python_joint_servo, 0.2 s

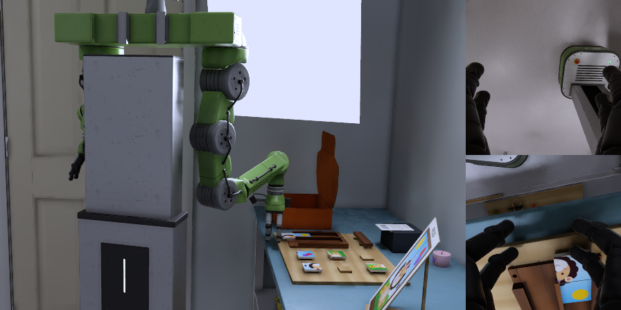R joints 27 -17 13 110 130 135 96, 332 -325 38, 0 0 -100, 99 11 0, 63, tips 18 -40 147, 18 40 147, -18 40 147, -18 -40 147. L joints 36 -40 88 65 61 -149 115, 354 394 187, 0 0 -100, 0 -100 0, 126, tips 18 74 147, 18 -74 147, -18 -74 147, -18 74 147. Torso joints 782. Base. Camera -1335 -558 560, 96 22 -14, 23 -97 3
right.servo_j([0.472, -0.290, 0.229, 1.922, 2.263, 2.359, 1.683])
right.gripper.move(0.063)
right.move_thumb(0.018, -0.040, 0.147)
right.move_index(0.018, 0.040, 0.147)
right.move_middle(-0.018, 0.040, 0.147)
right.move_ring(-0.018, -0.040, 0.147)
left.servo_j([0.620, -0.694, 1.531, 1.135, 1.059, -2.595, 2.010])
left.gripper.move(0.126)
left.move_thumb(0.018, 0.074, 0.147)
left.move_index(0.018, -0.074, 0.147)
left.move_middle(-0.018, -0.074, 0.147)
left.move_ring(-0.018, 0.074, 0.147)
torso.move(0.782)
base.move(0.000, 0.000, 0.000)

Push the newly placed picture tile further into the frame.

right.servo_j([0.513, -0.264, 0.232, 1.893, 2.260, 2.362, 1.646])
right.move_middle(-0.018, 0.039, 0.147)
right.move_ring(-0.018, -0.039, 0.147)
left.servo_j([0.619, -0.693, 1.531, 1.135, 1.059, -2.595, 2.010])
